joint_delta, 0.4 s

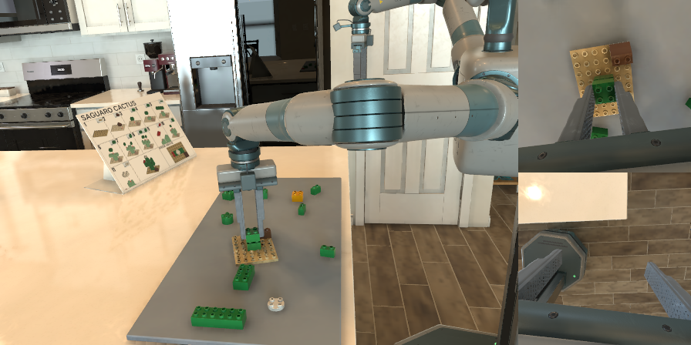R joints -12 127 24 116 -54 81 -145, 446 -404 277, 0 0 -100, 0 -100 0, 128. L joints 113 62 -120 103 -82 78 -25, 568 427 61, -1 0 -100, -88 -47 1, 30. Torso joints 711. Base. Camera 200 1246 537, 36 -87 -35, -93 -36 -7

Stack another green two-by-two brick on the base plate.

R503499500501501502500500 L507505505509500507505470
